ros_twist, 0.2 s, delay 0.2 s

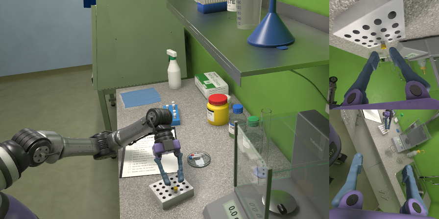R 355 -61 332, 13 83 -54, 92 10 38, 100. L 413 496 77, 55 -46 -70, 60 80 -6, 27. Camera 909 -118 747, -56 68 -47, 80 59 -9

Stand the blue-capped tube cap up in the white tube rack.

right_twist: {linear: {x: 0.000, y: 0.000, z: 0.000}, angular: {x: 0.00, y: 0.00, z: 0.00}}
right_gripper: {position: 0.100}
left_twist: {linear: {x: -0.020, y: 0.052, z: 0.061}, angular: {x: 0.51, y: 0.06, z: -0.47}}
left_gripper: {position: 0.072}
